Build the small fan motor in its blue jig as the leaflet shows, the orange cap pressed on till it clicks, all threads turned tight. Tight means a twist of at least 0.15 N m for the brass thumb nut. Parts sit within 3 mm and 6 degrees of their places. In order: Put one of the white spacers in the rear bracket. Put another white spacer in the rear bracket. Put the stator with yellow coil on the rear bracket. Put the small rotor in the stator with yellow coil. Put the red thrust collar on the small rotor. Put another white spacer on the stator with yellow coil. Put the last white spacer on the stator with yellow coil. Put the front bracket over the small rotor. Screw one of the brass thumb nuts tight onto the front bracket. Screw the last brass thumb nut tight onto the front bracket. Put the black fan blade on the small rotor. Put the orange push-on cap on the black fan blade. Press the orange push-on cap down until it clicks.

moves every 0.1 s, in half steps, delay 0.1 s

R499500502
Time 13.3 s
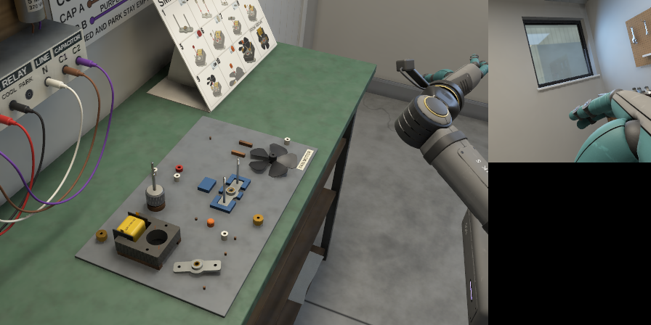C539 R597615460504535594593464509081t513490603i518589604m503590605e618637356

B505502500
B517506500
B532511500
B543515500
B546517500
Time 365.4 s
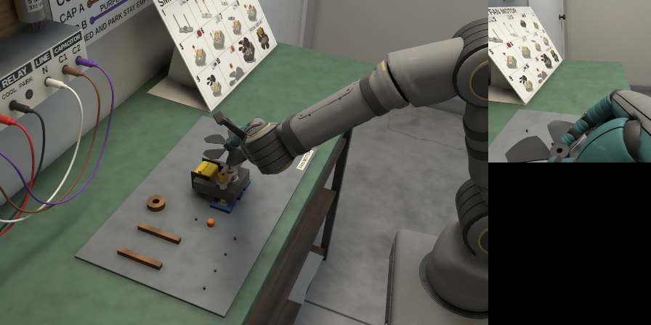C539 R501651451442569543556497583005t513528604i513553605m506538553e579578398

R500508500
R500510500
R500514500
R500518500
R500524500
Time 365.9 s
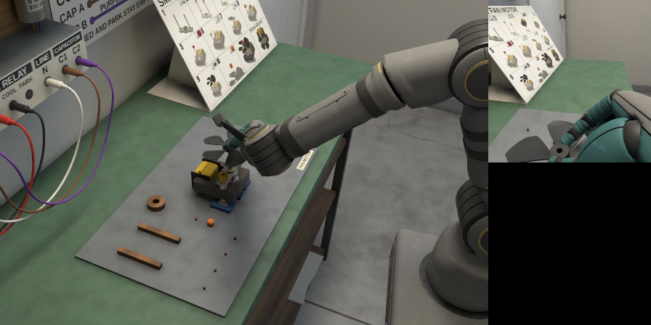C539 R501652452441569543556497583005t513528604i513553605m506538553e578578398

R500528500
R501526502
R502522501
hold
hold
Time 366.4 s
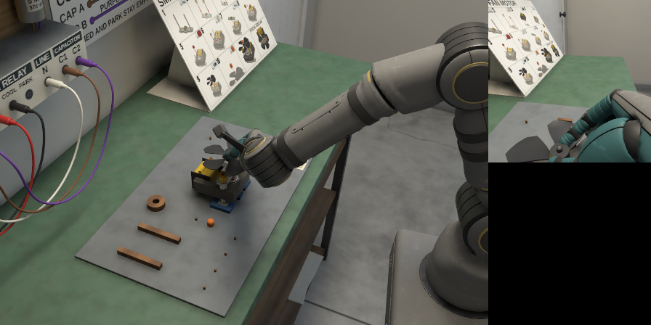C539 R501658452441569543556496583005t513528604i513553605m506538553e575579398

Rt500507498
hold
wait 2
Rt500506498i501493498
Rt500502499i501497499
Rt500499500i500501500
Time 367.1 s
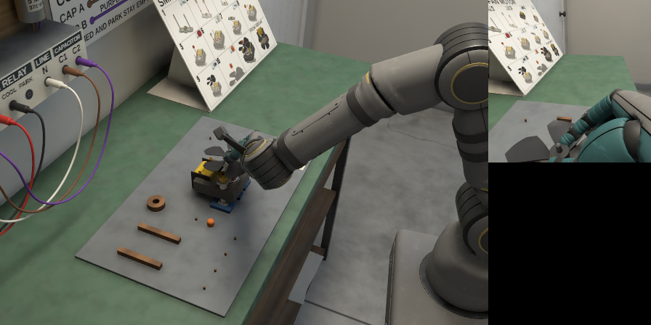C539 R501659452441569543556497583006t513528604i513553605m506538553e575580398

Rt500499500
Rt500499500i499502500
Rt500498500i500503500
Rt500497500i500503500
Rt500496500m500500502
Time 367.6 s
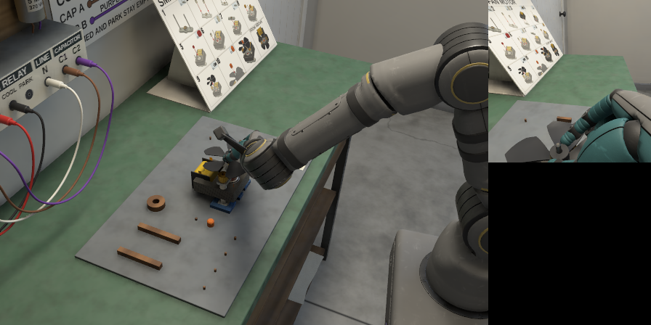C539 R501659452441569543556497583009t512525604i512556605m505538553e575580398

Rt500496500m500499505
Rm500500505
Rm500500505
R511492493m500500502
R523478486m500500502
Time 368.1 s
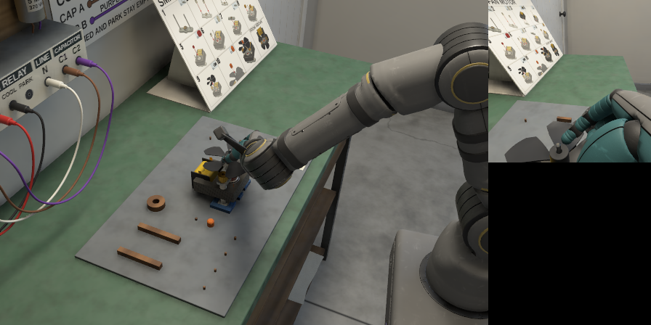C539 R501659452441569543556497583014t512521604i513558605m506537558e575580398

R524448483m500500502
R516424483500498500500
R498422461498488501500m500500502
R483438430499478502500
R474468403497468505500
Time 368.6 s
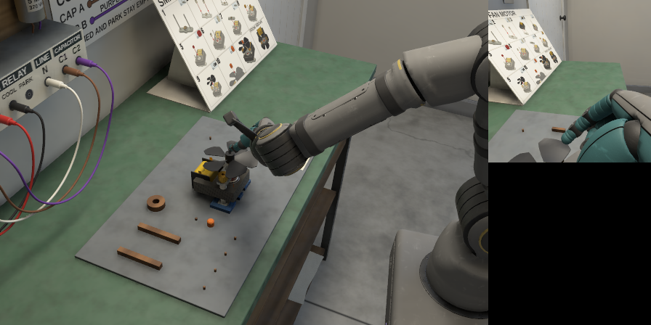C539 R505649449441569542555497583014t512521604i513558605m506537561e585576396

R469498392497464505500
R474544412497470503500
R482586441499480502500
R492616469
R497624488
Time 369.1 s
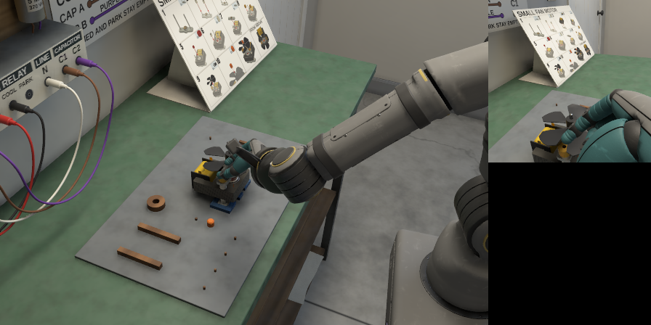C539 R498650427431567526534499594014t512521604i513558605m506537562e587575394

R501612498
R501592502
R501564502
R501542502
R501522502
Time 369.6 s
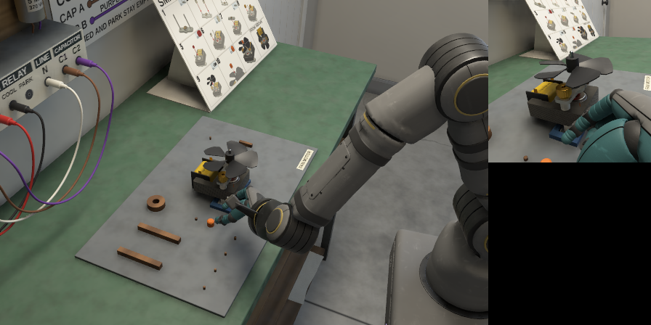C539 R498673425430567525533499595014t512521604i513558605m506537562e570581394

hold
hold
hold
R494506508500498500500i500501500
R486514516t501503500i501496500
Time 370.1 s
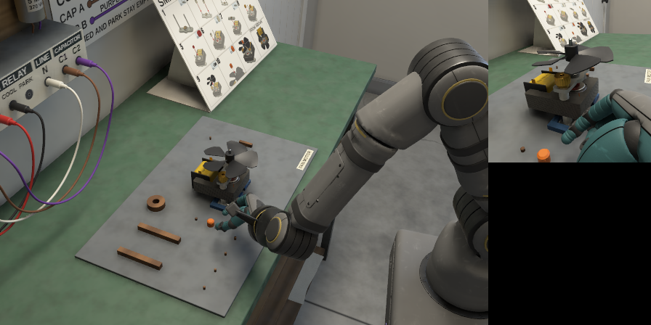C539 R498676425430567524533500595014t512521604i513558605m506537562e568583394

R477526523498498501500t501499500i500501500
R474532526t500503500i500496500
R478528518t500499500i499501500
R487520512
R493510504i500502500
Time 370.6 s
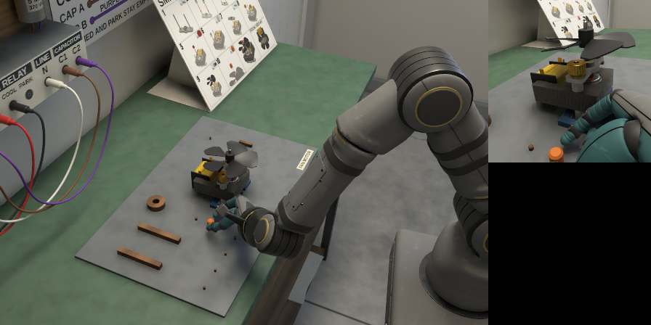C539 R493682430430567523532500595012t513522604i513557605m506537562e562586395

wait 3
Rt500502500i500498500
Rt500504500i500496500
Ri500496500
Rt500504500i500495500
Ri500495500
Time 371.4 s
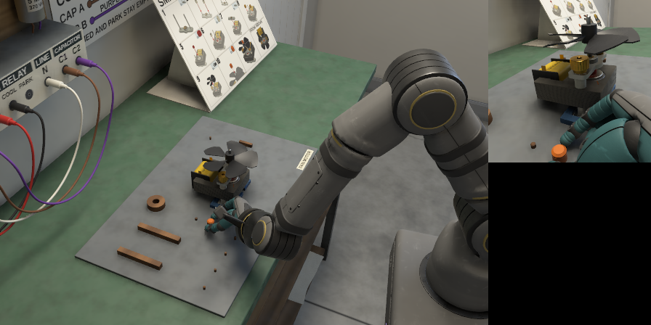C539 R493683430429567523531500595011t513523604i513556605m506537562e561587395

Rt500503500i500495500
Rt500503500i501495500
Rt500503500i501495500
Ri500496499
Rt500504499i500495498m500500498
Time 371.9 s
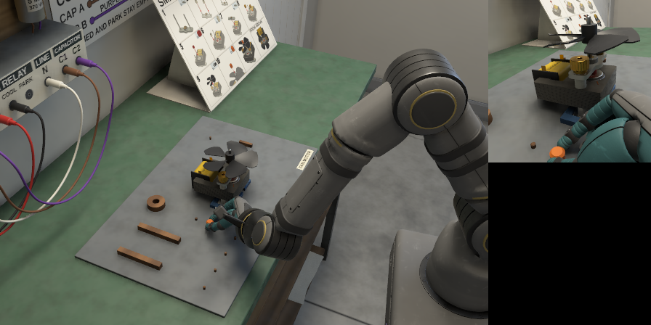C539 R493683430429567523531500595004t513527604i513550606m506537562e561587396

Rm500500497
Rt500507498i501493498
R501498502m500500497
R502488501
R510478499
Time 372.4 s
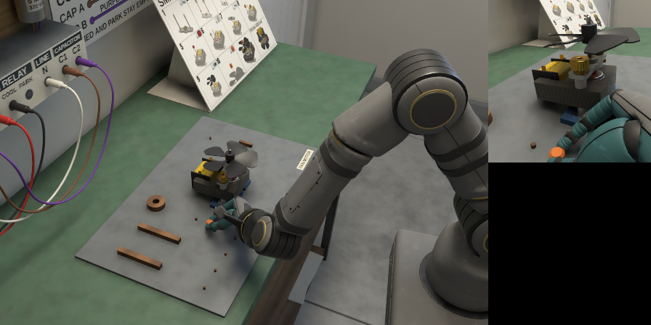C539 R493683430429567523531500595004t513527604i513549606m506537559e561587395

R529470492i501494498m500500498
R546462486
R544434486
R531402492
R516378504
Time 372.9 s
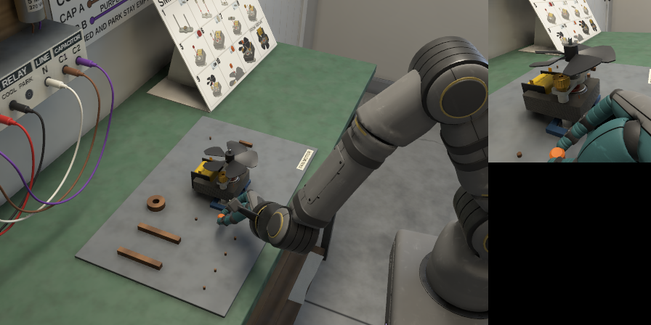C539 R499675428429567523531500595004t512527604i513549606m506537556e570581395

R509376518
R512408553499500498500
R518446584499500496500
R522478596499502496500
R519492586499502496500t502507498
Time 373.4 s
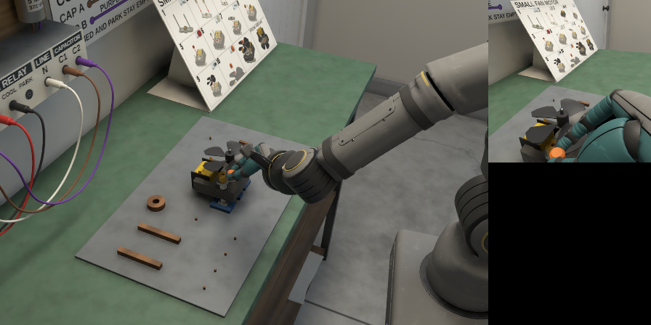C539 R503653435430568523531501595004t512527604i513549606m506537556e591575394

R515498562
R509500541
R504500522
hold
hold
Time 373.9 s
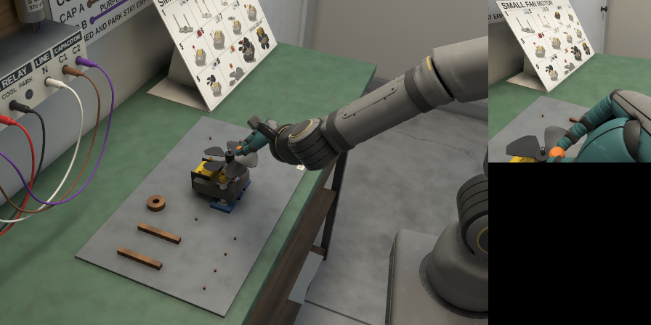C539 R507652448431569523532500595003t513527604i513549606m506537556e593574396

R501500502
hold
R499500502
R491502506501500498500
R485502514
R477504521
R475504523502500499500
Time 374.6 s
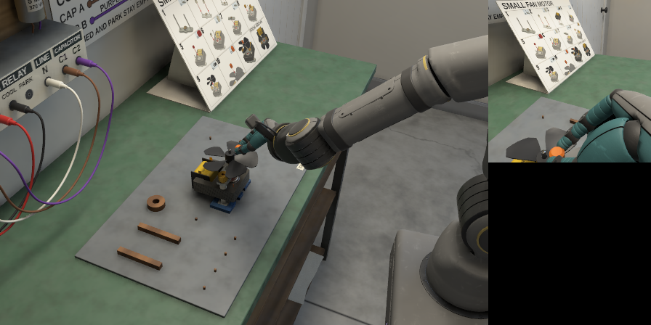C539 R506652449432570523532500595003t514527604i513549606m506537556e591575396

R479504520504500499500
R485502514
R493504506
R497506503
R500508500
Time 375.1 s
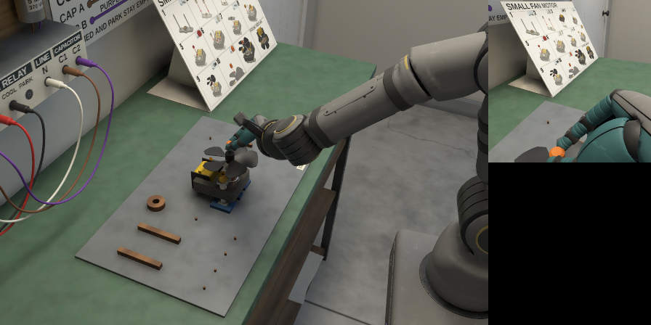C539 R502653453433570525532498595003t514527604i513549606m506537556e586576398

R500508500t500506498
R500508500
hold
R501504502
hold
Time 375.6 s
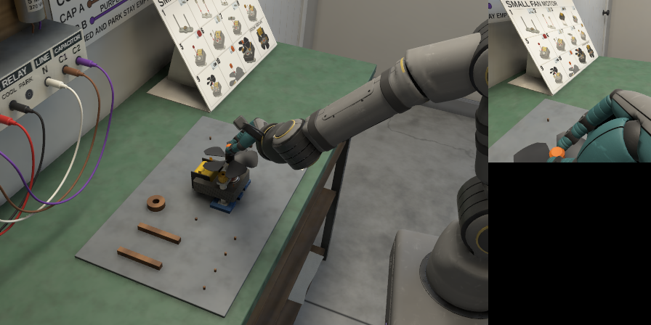C539 R502655453433570525532498595004t513527604i513549606m506537556e585576398

hold
hold
Rt500503499i500497499
R498500501t500501500i500501500
Rt500499500
